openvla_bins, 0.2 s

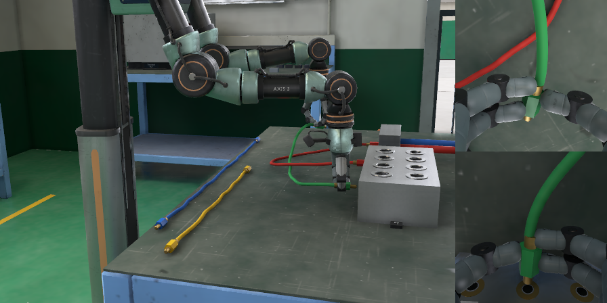R 260 87 1249, 7 97 23, 18 -24 95, 8, tips 0 -15 130, 12 9 130, -12 12 130. L 280 -79 1691, 3 97 24, -63 -17 76, 6, tips 0 16 130, 12 -3 132, -12 -12 130. Base. Camera 1256, -2 -97 -24

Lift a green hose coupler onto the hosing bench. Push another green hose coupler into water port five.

133 128 127 127 127 127 0 128 128 128 128 128 128 128 128 128 128 128 128 128 128 128 0 128 128 128 128 128 128 128 128 128 128 128 128
